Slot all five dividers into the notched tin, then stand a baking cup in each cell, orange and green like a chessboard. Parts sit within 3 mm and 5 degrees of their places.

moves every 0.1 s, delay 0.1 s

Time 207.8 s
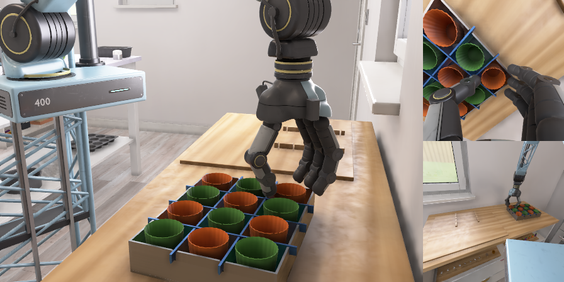C517 R533572426502600501592497539060t500459676i530539678m500542679r470539678e472424485

hold
Rm500499500
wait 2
R500487500
R499473500
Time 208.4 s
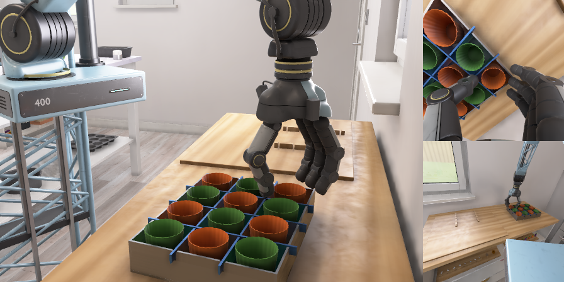C517 R533572426502600501592497539064t500455676i530543678m500543679r470543678e472424485

R496457503
R491449506
R484447511e470471522
R478451515
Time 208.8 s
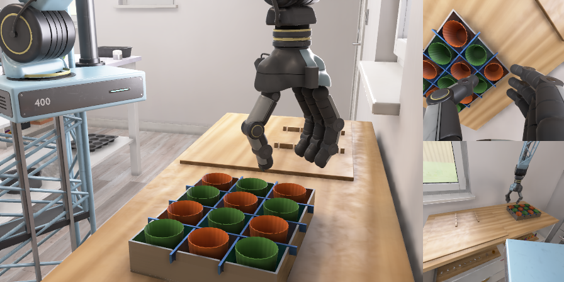C517 R532560426503600501592497539064t500455676i530543678m500543679r470543678e465416489

R479462515
R484472511
R491486505
R497495502
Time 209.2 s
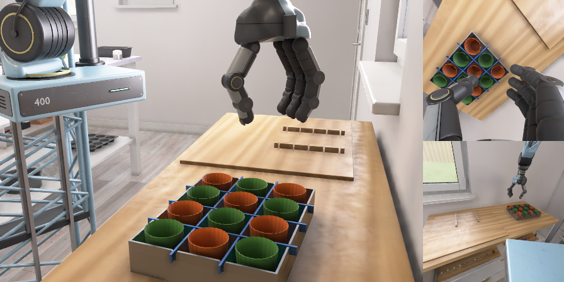C517 R524541432503600501592497539064t500455676i530543678m500543679r470543678e452406497

hold
hold
hold
hold
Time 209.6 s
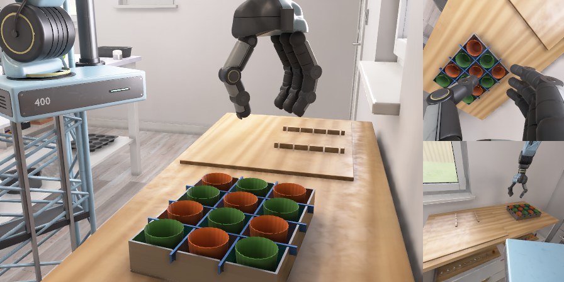C517 R523539432502600501592497539064t500455676i530543678m500543679r470543678e451405497

hold
hold
hold
hold
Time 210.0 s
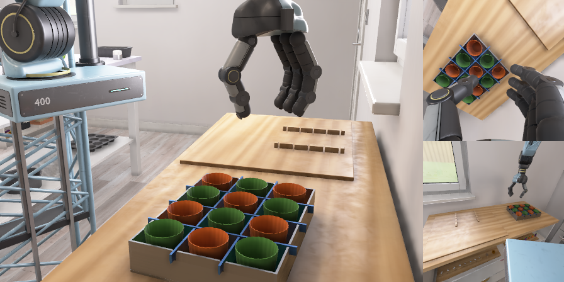C517 R523539432502600501592498539064t500455676i530543678m500543679r470543678e451405497

hold
hold
hold
hold
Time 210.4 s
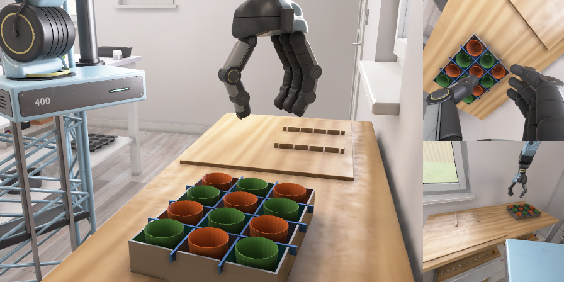C517 R523539432502600501592498539064t500455676i530543678m500543679r470543678e451405497

done
